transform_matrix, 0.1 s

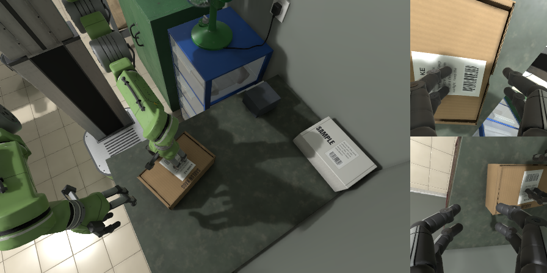R 648 -21 181, 6 33 -94, -26 92 30, 55, tips 18 -36 147, 18 36 146, -18 36 147, -18 -36 147. L 547 174 94, -10 -5 -99, -90 -43 11, 81, tips 18 47 149, 18 -51 147, -18 -58 146, -18 53 147. Base. Camera 821 137 799, -33 26 -91, 57 82 2
right matrix: -0.963 -0.264 0.057 0.648 -0.232 0.916 0.328 -0.021 -0.139 0.303 -0.943 0.181; gripper: 0.055; thumb: 0.018 -0.036 0.147; index: 0.018 0.036 0.146; middle: -0.018 0.036 0.147; ring: -0.018 -0.036 0.147
left matrix: 0.431 -0.897 -0.098 0.547 -0.902 -0.428 -0.052 0.174 0.005 0.110 -0.994 0.094; gripper: 0.081; thumb: 0.018 0.047 0.149; index: 0.018 -0.051 0.147; middle: -0.018 -0.058 0.146; ring: -0.018 0.053 0.147
base: 0.000 0.000 0.000

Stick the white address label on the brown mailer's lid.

right matrix: -0.963 -0.264 0.056 0.649 -0.232 0.916 0.327 -0.021 -0.138 0.302 -0.943 0.181; index: 0.018 0.035 0.146
left matrix: 0.433 -0.895 -0.106 0.551 -0.901 -0.430 -0.050 0.174 -0.001 0.118 -0.993 0.095; gripper: 0.075; thumb: 0.019 0.044 0.147; index: 0.018 -0.042 0.147; middle: -0.018 -0.050 0.147; ring: -0.018 0.048 0.147
